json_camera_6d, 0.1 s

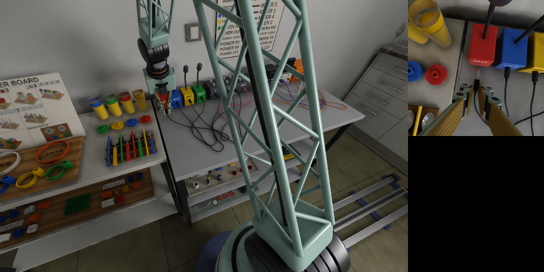R -205 -141 873, -7 51 86, 93 -27 24, 12. Base. Head -22 47. Camera 607, 0 -68 -74
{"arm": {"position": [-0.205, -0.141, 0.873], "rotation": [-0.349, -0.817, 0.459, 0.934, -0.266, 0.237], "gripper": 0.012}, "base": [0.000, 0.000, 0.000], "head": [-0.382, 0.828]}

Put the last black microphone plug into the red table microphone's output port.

{"arm": {"position": [-0.206, -0.147, 0.876], "rotation": [-0.349, -0.817, 0.460, 0.934, -0.266, 0.236], "gripper": 0.000}, "base": [0.000, 0.000, 0.000], "head": [-0.382, 0.828]}
